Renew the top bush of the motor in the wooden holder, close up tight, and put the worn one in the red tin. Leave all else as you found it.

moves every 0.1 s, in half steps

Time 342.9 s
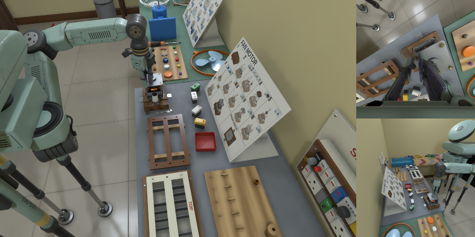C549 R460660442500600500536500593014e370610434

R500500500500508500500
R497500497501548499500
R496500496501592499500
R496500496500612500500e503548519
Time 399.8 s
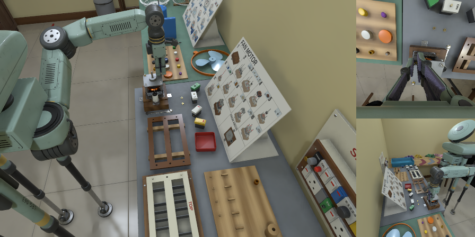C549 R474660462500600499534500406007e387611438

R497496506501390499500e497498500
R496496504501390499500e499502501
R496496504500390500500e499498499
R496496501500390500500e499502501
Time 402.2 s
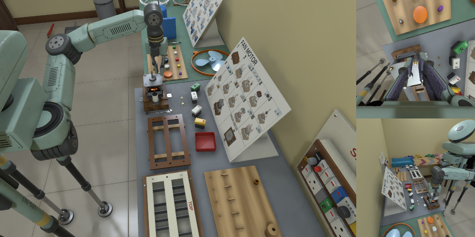C549 R473659462500600500597500477014e387619442

R506500497500610500500e503500500
R504500496500612500500e499486496
R503500494500612500500
R502500496500610500500e501506501
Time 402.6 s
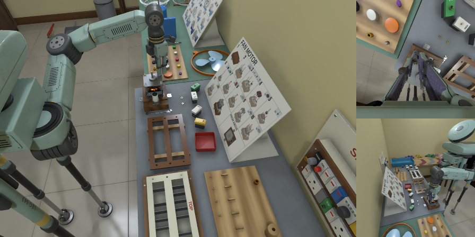C549 R473659462500600500548500412014e388619442

R502500496500610500500e499496499
R500498494500614500500
R500500494500612500500e497502500
R500502494500608500500e496488496
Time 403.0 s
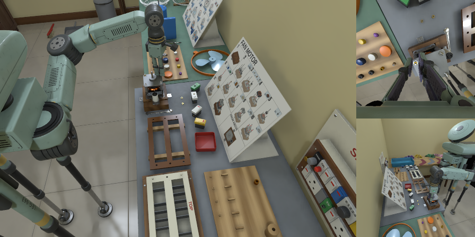C549 R474660461500600500466500406014e388619442

R497500494500610500500
R496498496500612500500
R494500497499604501492e492494497
R496500498499564501500
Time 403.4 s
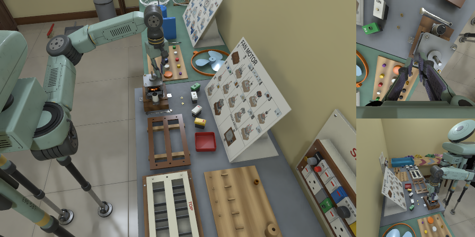C549 R473660460500600500408500460013e387619441

R497500500500522500500
Re499496499
hold
R500502500500500500497
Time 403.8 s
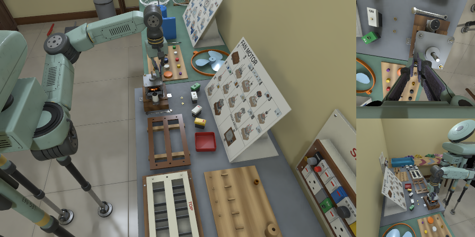C549 R473659459500600500405500469007e386617441

R501502501500492500500
R503500503500454500500
R506500503500412500500
R504500504500392500500
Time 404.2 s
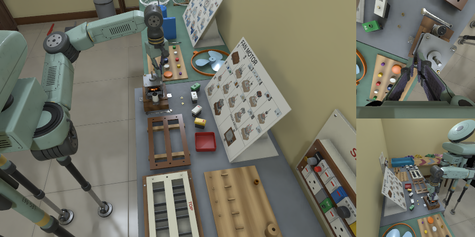C549 R473659460500600500420500440007e387615440

R504500504500388500500
R503500506500388500500
R500500506500390500500e500486494
R500500506500388500500e499496499
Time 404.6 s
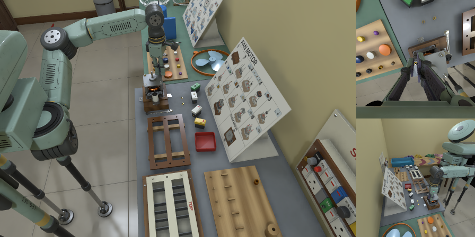C549 R474659461500600499492500400006e387611439

R498502504500388500500
R497500506501388501500e497502500
R496502504501390501500
R497500503500390500500e496498498
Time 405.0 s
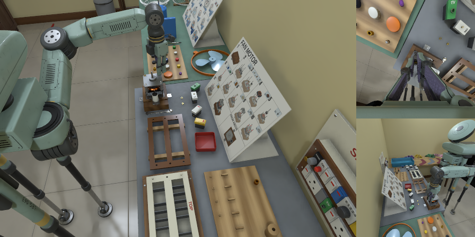C549 R473659462500600500569500427006e387610438

R496500501500388500500e496506501
R494500500500392500500
R494502500500388500500e497506503
R494502497500388500500
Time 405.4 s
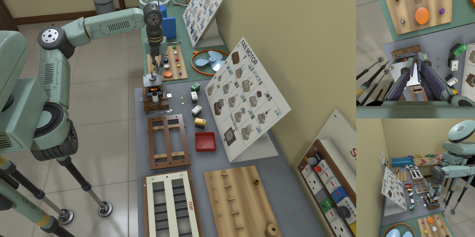C549 R472659463500600500600500492006e386610438

R496500496499390501500e496496498
R496502496499388501500e497506503
R497502494500390500500
R497502494500390500500e496506501
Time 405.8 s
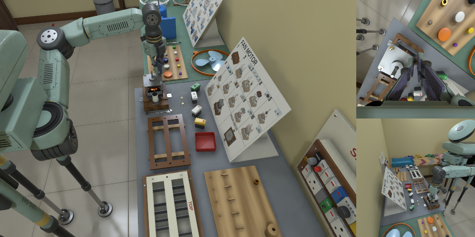C549 R471659462500600500565500576006e384609438

R499502493500396500507e497508503
R502502496500436500500
hold
R500500500
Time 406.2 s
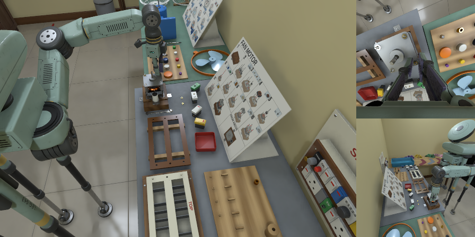C549 R471660461500600501521499598014e384610438

hold
hold
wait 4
R500502500
hold
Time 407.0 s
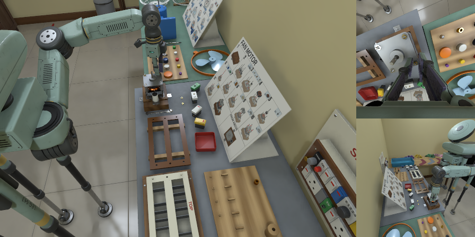C549 R471659461500600501521499598014e384610438

hold
hold
R501500501500546500500
R503500503500592500500
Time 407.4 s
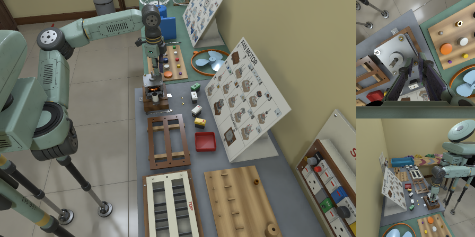C549 R471660462500600501544500590014e384611438

R504500504500610500500
R504500504499610501500
R504500504500610500500
R506502503500610500500
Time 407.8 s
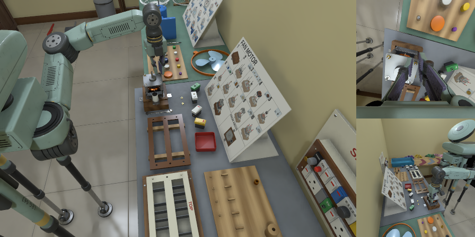C549 R471660463500600500596500529014e386616441

R507500502500610500500
R507500499500612500500e507504502
R504500499500610500500
R503500497500612500500
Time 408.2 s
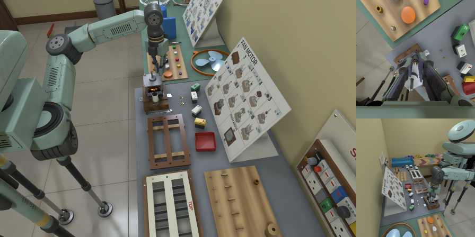C549 R473660462500600500585500448014e387619441

R504500496500612500500e503498500
R506500495500612500500e502486496
R503500494500610500500
R502500496500610500500e500510503
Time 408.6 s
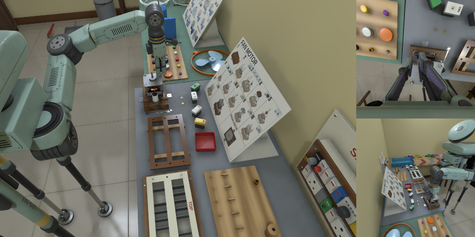C549 R474660461500600500518500402014e388619442

R500500494500610500500e494494497
R499500493500610500500
R497500494500612500500e494504500
R499500496500608500500e494492497
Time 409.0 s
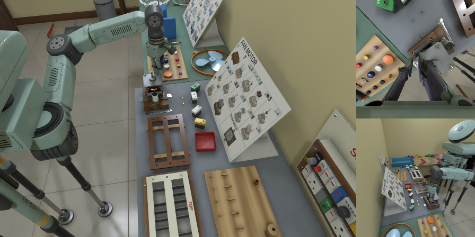C549 R473660460500600500440500420014e388619442

R496500496500612500500
R494500497500606500493
R497500500500564500500
R499500499500524500500
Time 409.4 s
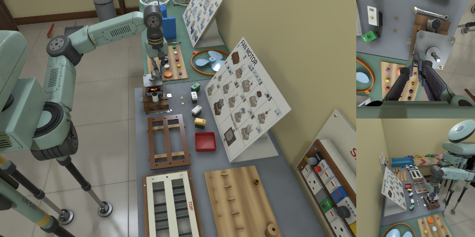C549 R473660460500600500405500469008e387621442

hold
R500500500
hold
R500500500499492501497
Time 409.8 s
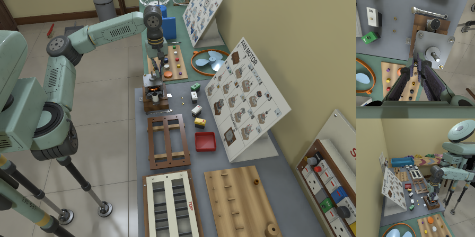C549 R473660460500600500405500469007e387621442

R501500501499452501500
R504500502500410500500
R504500504500394500500
R504500504500388500500e499470490
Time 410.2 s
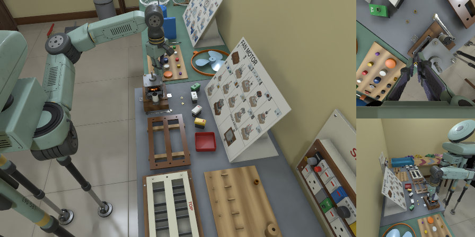C549 R473660460500600500443500418007e387618441

R503500506500388500500
R501500504500388500500
R500500506500390500500
R500500506500390500500
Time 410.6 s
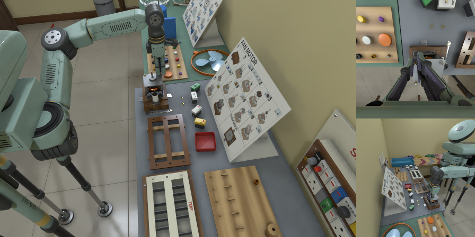C549 R474660462500600499524499403007e387611439

R497500506501390501500e499496499
R496500504501390501500
R496500504500388500500e497502500
R494500503500388500500e496506501
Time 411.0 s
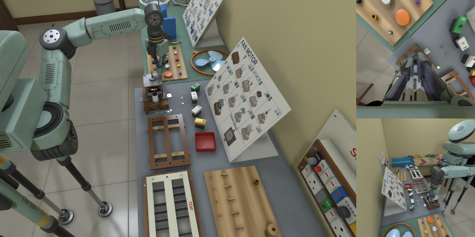C549 R473660463500600500588499452007e387610438

R496500501500390500500
R494500500501390501500e494500500
R494500500501388501500
R494500497500388500500e496504501
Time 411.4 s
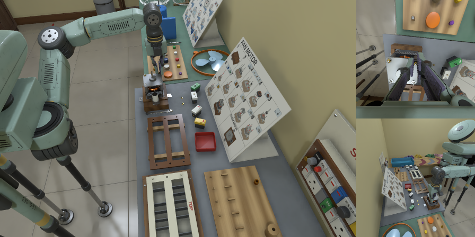C549 R472660463500600500594500533007e385610438

R494500497500388500500e494508503
R496500496500390500500e496498498
R497500494500390500500e499504501
R497500494500394500507
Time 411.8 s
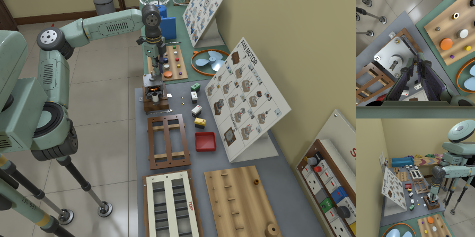C549 R471659462500600500539500592007e384611438

R499500496500436500500
R501500499499478501500
R500500500
R500500500500506500500
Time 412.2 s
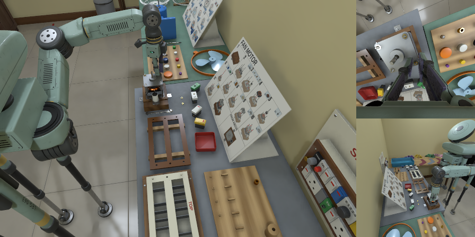C549 R471660461500600500521500598014e384609437

R500500503500540500500
R501500504500574500500
R503500506500590500500
R504500504500594500500
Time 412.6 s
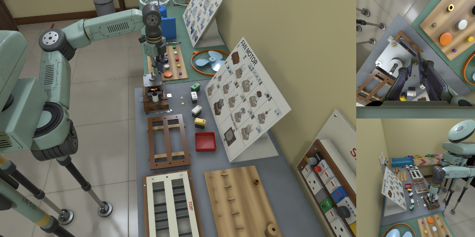C549 R471659462500600500568500573014e385612439

R504500502500592500500e505530512
R504500502500586500492
R501500501500554500500
R501500501500518500500
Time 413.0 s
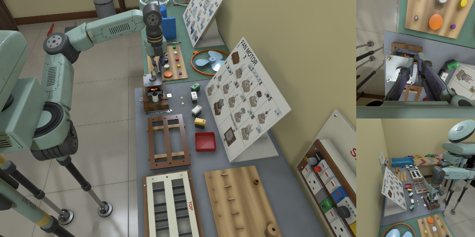C549 R472659463500600500595500531008e386617441

hold
R500500500500500500500
R500500500500500500497
R500500500500494500500
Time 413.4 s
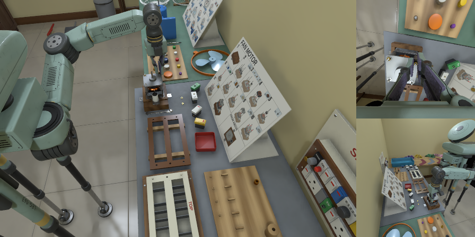C549 R472659463500600500595500531007e386617441

R499500499500466500500
R497500497500434500500
R497500497500420500500
R497500497500418500500
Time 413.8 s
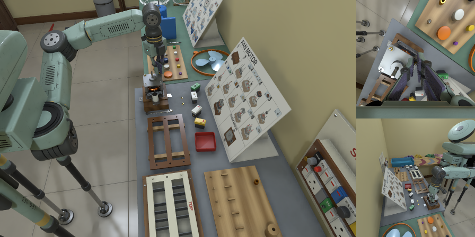C549 R471659462500600500569500572007e385614440

R497500497500418500500
R497500497500424500500
R497498497500450500500
R500494500
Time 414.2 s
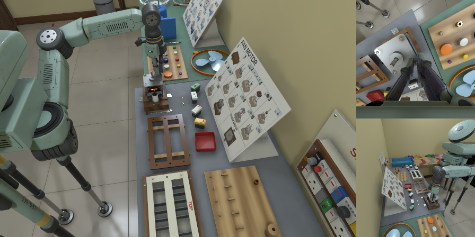C549 R471659462500600500533500594007e384610438

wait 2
R500500500500500500500
hold
R500498500
R500488500
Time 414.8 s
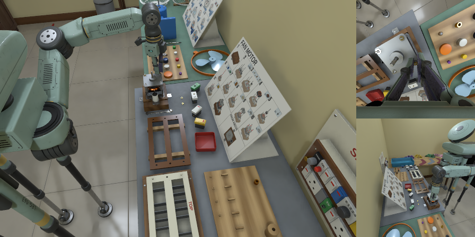C549 R471658462500600500532500595007e384610438

R501478499500506500500
R510476499500540500500
R521482500500578500500
R534492499500602500500e536528516
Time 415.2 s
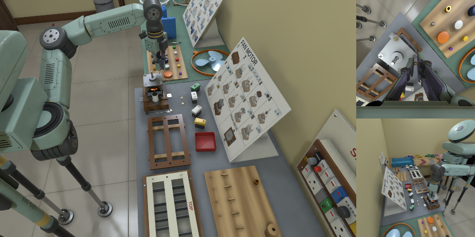C549 R474654461500600500566500575007e387610438

R541502498500610500500
R547512498500614500500
R550518498500616500500
R551530497500616500500
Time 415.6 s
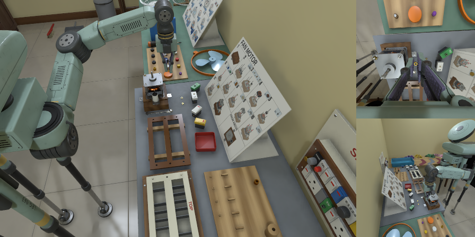C549 R484657461500600499600500498007e397617441

R548540497501612499500
R547554498501612499500e535530506
R544566498501610499500e531524504
R537582499501600499500e525536507
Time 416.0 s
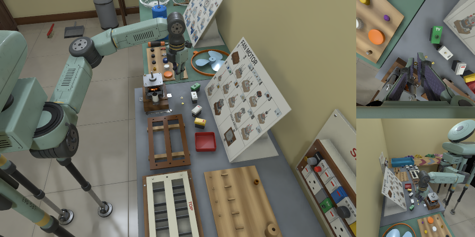C549 R493667460500600500573500431007e406623443

R526590498501584499500e517548509
R516584499500562500500e507546507
R507562499500536500500e501530504
R501542499501518499500
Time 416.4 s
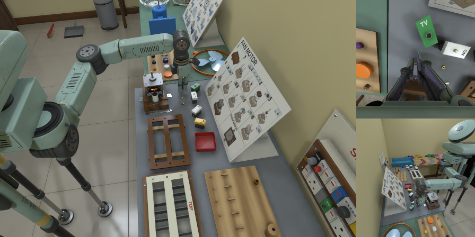C549 R497686460499600500531500405007e409632444

R500526500
R499512501
R500504500499500499507
hold
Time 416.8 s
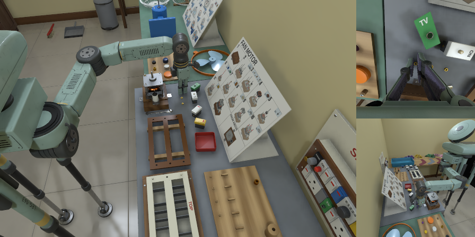C549 R497688460500600500530500405009e408634445

R500500500
hold
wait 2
R500490500
R500476500
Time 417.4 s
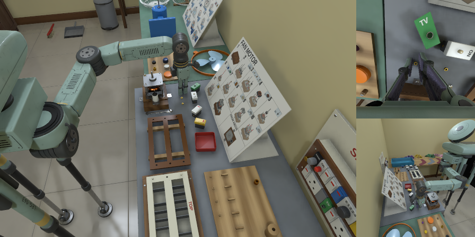C549 R497688460500600500530500405014e408634445

R500460500
R500448500500502500500
R493426501500522500500
R483408499500546500500
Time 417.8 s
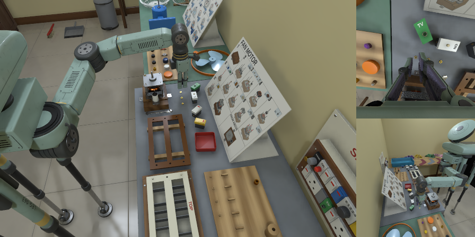C549 R497676460501600500524500403014e408628444

R462400500501572501500
R443406500500592503500e460444488
R428416501499606501500e444452489
R421428499499610501500e437474493
